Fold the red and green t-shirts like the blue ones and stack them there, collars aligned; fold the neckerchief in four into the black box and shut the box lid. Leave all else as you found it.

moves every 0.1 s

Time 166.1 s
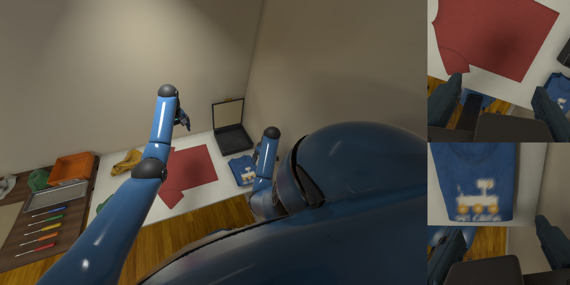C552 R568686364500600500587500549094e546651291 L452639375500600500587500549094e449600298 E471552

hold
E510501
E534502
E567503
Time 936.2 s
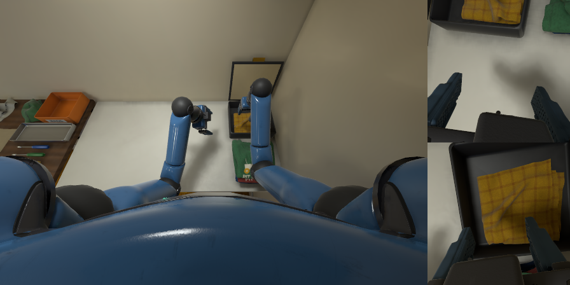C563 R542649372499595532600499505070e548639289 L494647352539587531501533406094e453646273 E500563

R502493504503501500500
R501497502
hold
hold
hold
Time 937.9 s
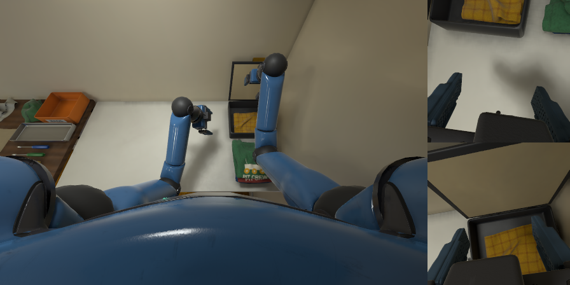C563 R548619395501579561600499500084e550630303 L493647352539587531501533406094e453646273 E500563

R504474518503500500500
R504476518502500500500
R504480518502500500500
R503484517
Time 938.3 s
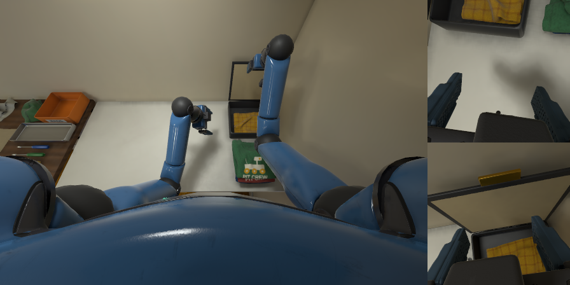C563 R550609404501577564600499499084e551622312 L493647352539587531501533406094e453646273 E500563

R502488518500500500500
R502491519499500500500
R502492519498500500500
R502493519497500500500
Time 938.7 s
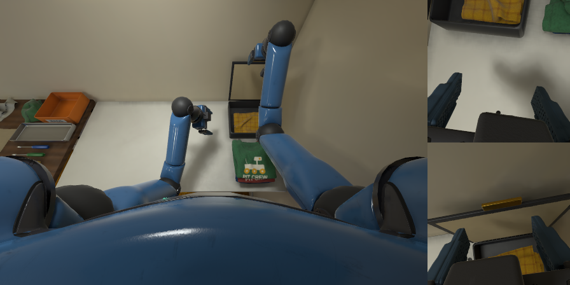C563 R551605412501578562600499500084e551615318 L493647352539587531501533406094e453646273 E500563

R502495515497500500500
R501496509
R501497504
R500499501500500500500
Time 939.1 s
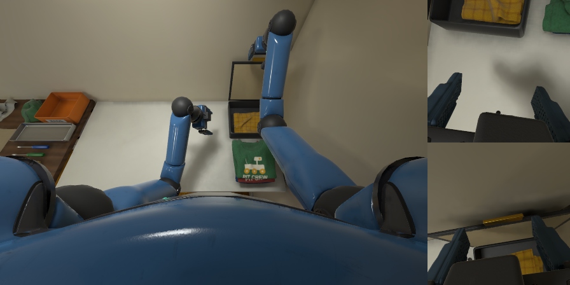C563 R552603417501580560600499500084e552610322 L493647352539587531501533406094e453646273 E500563

hold
hold
R501502501500500500497
R501504502500500500495
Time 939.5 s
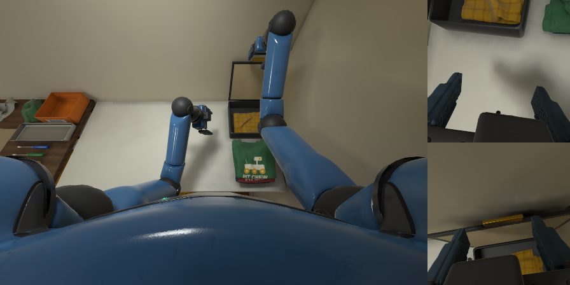C563 R552604417501580560600499500084e552610322 L494647352539587531501533406094e453646273 E500563

R502505503
R502507505500500500495
R502508505
R502508505500500500497
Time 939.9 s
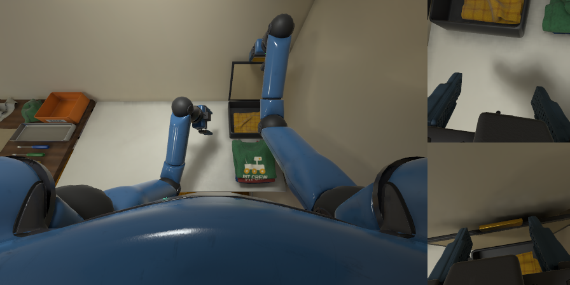C563 R553607419501580560600499500074e552610322 L493647352539587531501533406094e453646273 E500563

R502506504
R501504503
hold
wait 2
R500499500500500500497
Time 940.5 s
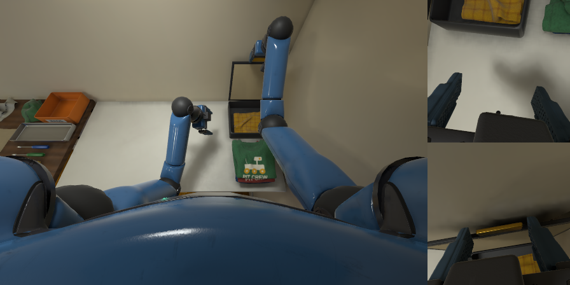C563 R553609421501580560600499500074e552610322 L493647352539587531501533406094e453646273 E500563

hold
hold
R500500499
R500500499500500500497
hold
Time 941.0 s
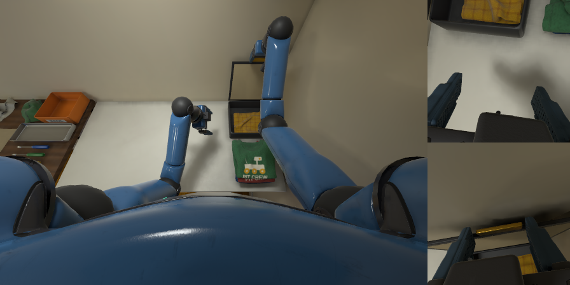C563 R553609420501580560600499500069e552610322 L493647352539587531501533406094e453646273 E500563

R500499500500500500497
hold
R500500500500500500497
hold
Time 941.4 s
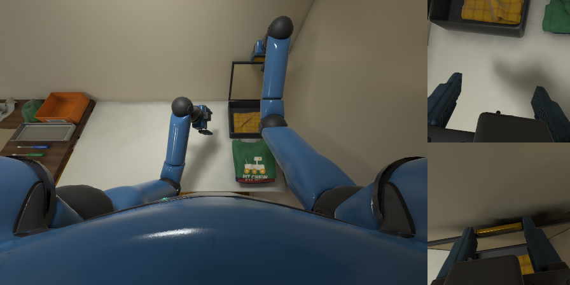C563 R553609421501580560600499500063e552610322 L493647352539587531501533406094e453646273 E500563

R500500499500500500497
hold
R499499500500500500497
hold
hold
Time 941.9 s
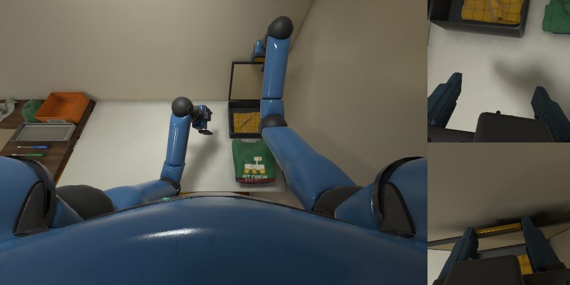C563 R553609421501580560600499500060e552610322 L493647352539587531501533406094e452646273 E500563

hold
hold
R500499499501500500508
hold
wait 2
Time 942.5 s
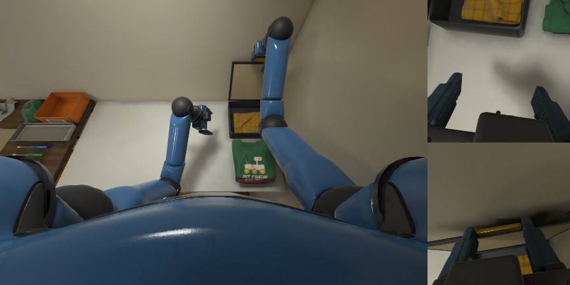C563 R553609420501580560600499500060e552610321 L493647352539587531501533406094e453646273 E500563

hold
R500500500
hold
R500501501
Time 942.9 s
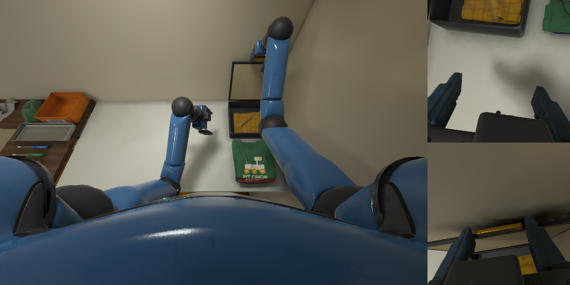C563 R553609421501580560600499500068e552610321 L493647352539587531501533406094e453646273 E500563

R500501501
R499502502
hold
R500501501
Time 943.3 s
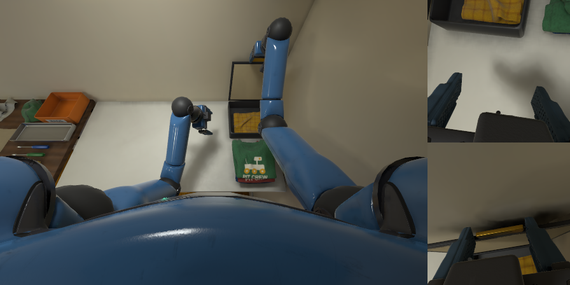C563 R553610421501580560600499500068e552610322 L494647352539587531501533406094e453646273 E500563

hold
hold
R500499500500500500497
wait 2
R500500499
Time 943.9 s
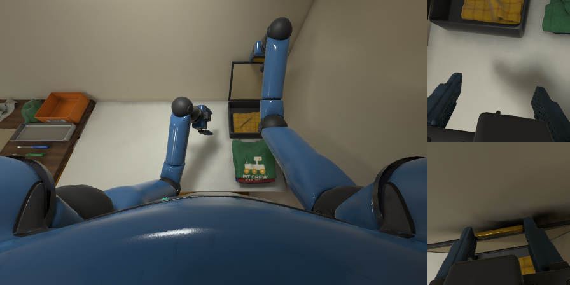C563 R553610422501580560600499500065e552610322 L493647352539587531501533406094e453646273 E500563

R500500499500500500497
hold
R500500500500500500497
hold
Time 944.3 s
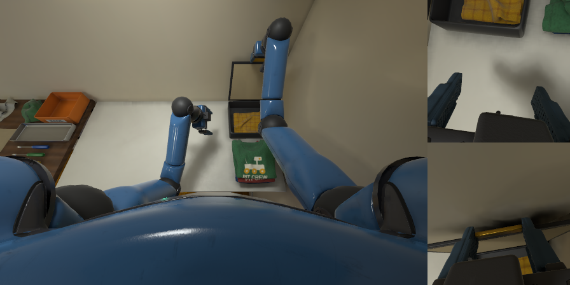C563 R553610421501580560600499500060e552610322 L493647352539587531501533406094e453646273 E500563

R500500500500500500497
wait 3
R499499495
R499498490501500500500
R499498486502500500500
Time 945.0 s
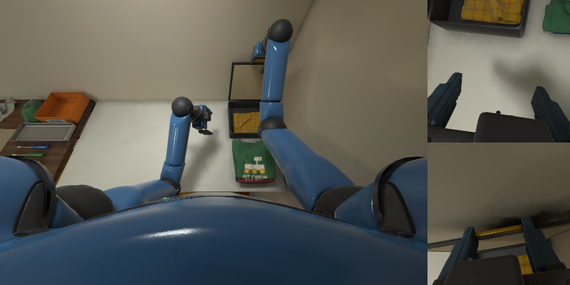C563 R553609419501579561600499499060e552612320 L493647352539587531501533406094e452646273 E500563

R499498481502500500500 L500499499
R499499476503500500500
R499499472503499499500
R499501468504499499500
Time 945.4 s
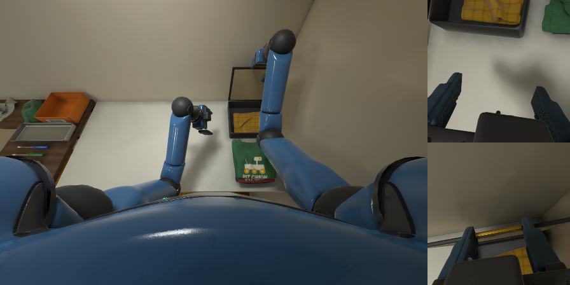C563 R553609408501576565600499499060e552620314 L494647352539587531501533406094e452646273 E500563

R499503466504500500500
R499505466504500500500
R499507466504499499500
R499509466
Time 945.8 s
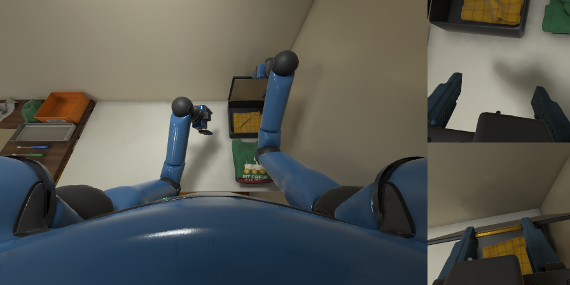C563 R553612392501571570600499499060e552631302 L493647352539587531501533406094e452646273 E500563

R499511467501500500500
R499513468
R499515469
R499515473
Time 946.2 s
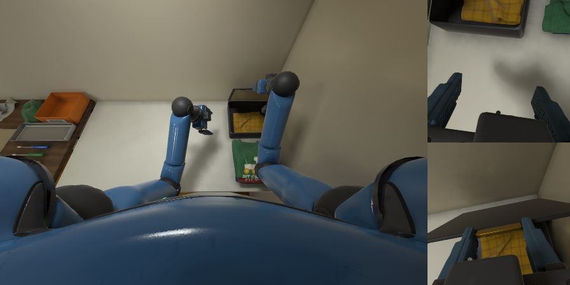C563 R553618379501570571600500499060e552639290 L493647352539587531501533406094e452646273 E500563

R499513478
R499511483
R499509487499499499500
R499505493
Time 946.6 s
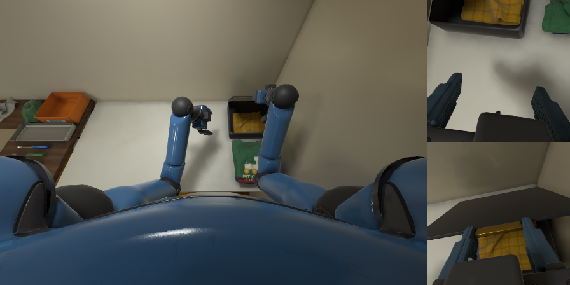C563 R553623372501571570600499500060e552643281 L493647352539587531501533406094e452646273 E500563

hold
hold
R500503497499500499500
R500506492
R500510488498500500500
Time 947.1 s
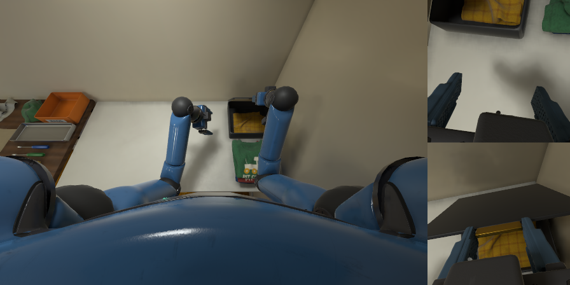C563 R553624370501572570600499500060e552644279 L494647352539587531501533406094e453646273 E500563

R500513486497500500500
R500517483496500500500
R500521481495500500500
R500524480493500500500
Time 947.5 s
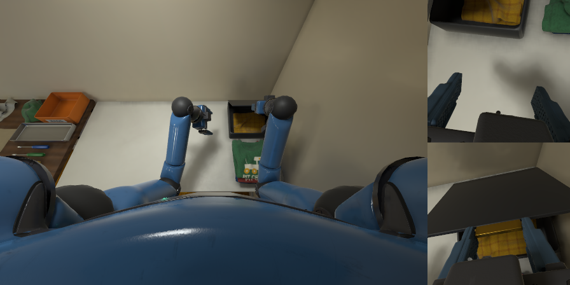C563 R553631363501575566600499500060e552647271 L494647352539587531501533406094e453646273 E500563

R500527480492500500500
R500529481492501500500
R500530483491501500500
R500531485490500500500
